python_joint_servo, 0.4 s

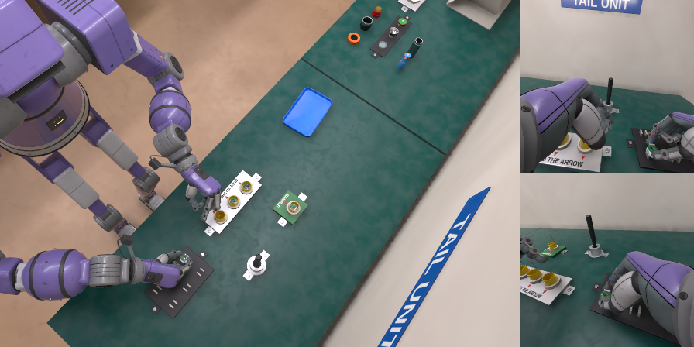R joints 45 39 -44 104 46 -41 49, 488 -45 37, -7 63 -77, 99 10 0, 6, tips 15 32 124, 15 62 125, 7 45 64, -10 42 57. L joints 23 29 -29 128 -7 -52 80, 472 68 110, 43 -56 -71, -90 -37 -25, 0, tips 21 -44 81, 18 -48 125, 6 -43 75, -10 -40 66. Torso joints 452. Base. Camera 730 -87 1128, -20 32 -93, 78 62 5
right.servo_j([0.791, 0.675, -0.768, 1.818, 0.810, -0.714, 0.853])
right.gripper.move(0.006)
right.move_thumb(0.015, 0.032, 0.124)
right.move_index(0.015, 0.062, 0.125)
right.move_middle(0.007, 0.045, 0.064)
right.move_ring(-0.010, 0.042, 0.057)
left.servo_j([0.393, 0.499, -0.510, 2.237, -0.120, -0.911, 1.399])
left.gripper.move(0.000)
left.move_thumb(0.021, -0.044, 0.081)
left.move_index(0.018, -0.048, 0.125)
left.move_middle(0.006, -0.043, 0.075)
left.move_ring(-0.010, -0.040, 0.066)
torso.move(0.452)
base.move(0.000, 0.000, 0.000)

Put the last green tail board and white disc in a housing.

right.servo_j([0.788, 0.675, -0.770, 1.810, 0.813, -0.705, 0.846])
right.gripper.move(0.000)
right.move_thumb(0.016, 0.042, 0.122)
right.move_index(0.017, 0.053, 0.123)
right.move_ring(-0.010, 0.041, 0.057)
left.move_index(0.017, -0.048, 0.125)
